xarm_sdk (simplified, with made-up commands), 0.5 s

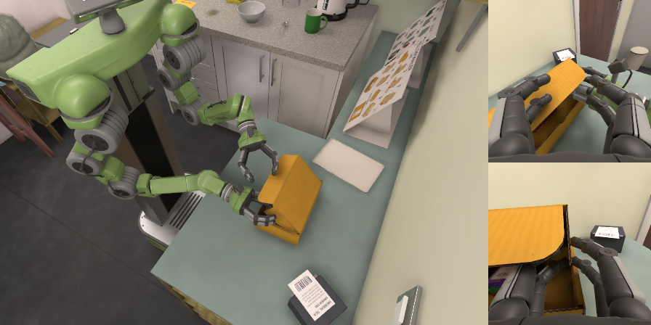R 570 -100 116, 100 -3 -5, -4 -100 -4, 1, tips 18 -9 146, 18 8 147, -18 9 147, -18 -8 146. L 489 -15 189, 67 -66 -33, -73 -67 -14, 59, tips 19 38 146, 18 -37 146, -18 -38 147, -18 38 146. Base. Camera 715 -492 976, -31 50 -81, 88 48 -4
right.set_servo_cartesian([570.0, -99.7, 116.1, -144.9, -86.3, -37.0])
right.set_gripper_position(9)
right.move_thumb(18.3, -9.3, 145.9)
right.move_index(18.4, 8.0, 146.8)
right.move_middle(-18.4, 8.9, 147.3)
right.move_ring(-18.4, -8.4, 146.1)
left.set_servo_cartesian([488.9, -14.7, 189.0, -157.1, -68.7, -69.1])
left.set_gripper_position(399)
left.move_thumb(18.7, 37.7, 146.3)
left.move_index(18.4, -37.4, 146.4)
left.move_middle(-18.4, -37.8, 146.9)
left.move_ring(-18.4, 37.8, 146.3)
base.move(0.0, 0.0, 0.0)

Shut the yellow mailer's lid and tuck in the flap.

right.set_servo_cartesian([513.1, -101.2, 116.0, -173.1, -86.9, -6.9])
right.set_gripper_position(303)
right.move_thumb(18.3, -32.6, 145.9)
right.move_index(18.4, 32.7, 146.0)
right.move_middle(-18.4, 35.1, 145.6)
right.move_ring(-18.4, -32.0, 146.0)
left.set_servo_cartesian([489.0, -14.5, 188.9, -157.3, -68.8, -68.9])
left.set_gripper_position(403)
left.move_index(18.4, -37.7, 146.4)
left.move_middle(-18.4, -37.4, 147.0)
left.move_ring(-18.4, 37.9, 146.2)
